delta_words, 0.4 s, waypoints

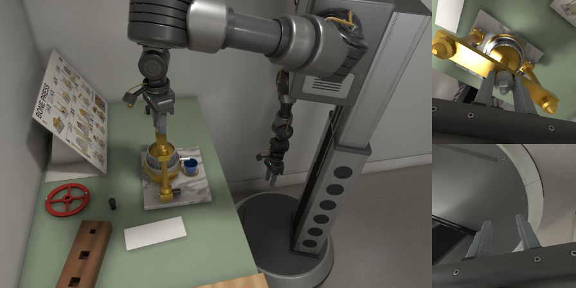R 337 1174 1065, -7 97 -23, -31 19 93, 40. L -131 587 729, 0 100 0, -52 0 86, 29. Base. Camera 1572, 4 66 75, 100 -6 0

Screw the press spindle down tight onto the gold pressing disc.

R right 0 L down 1 tipaway 0 open 15 B500500500
